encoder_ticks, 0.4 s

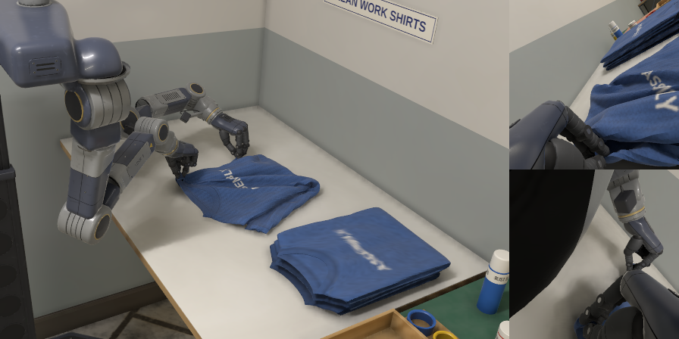R joints 78 -11 -116 101 -17 -62 8, 404 75 845, 12 6 -99, 88 46 14, 0, tips 13 40 125, 25 50 126, 6 53 125, -10 43 56, -22 42 51. L joints -13 41 44 53 34 -79 -89, 620 97 843, 20 -35 -92, -46 79 -40, 0, tips 15 -39 122, 24 -47 125, 5 -40 122, -10 -43 56, -22 -41 51. Torso joints 608. Base. Camera -284 -1293 1692, 50 72 -47, 84 -54 7
2931,1920,733,3202,1856,1348,2144,0,13,40,125,25,50,126,6,53,125,-10,43,56,-22,42,51,1896,2518,2546,2649,2429,1145,1036,0,15,-39,122,24,-47,125,5,-40,122,-10,-43,56,-22,-41,51,608,0,0,2048

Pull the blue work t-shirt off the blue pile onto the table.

2958,1834,718,3124,1809,1391,2104,0,17,62,116,21,39,121,6,45,121,-10,42,56,-22,42,51,1942,2519,2545,2637,2421,1139,1022,0,20,-71,105,17,-29,116,4,-30,114,-11,-43,56,-22,-41,51,608,0,0,2048
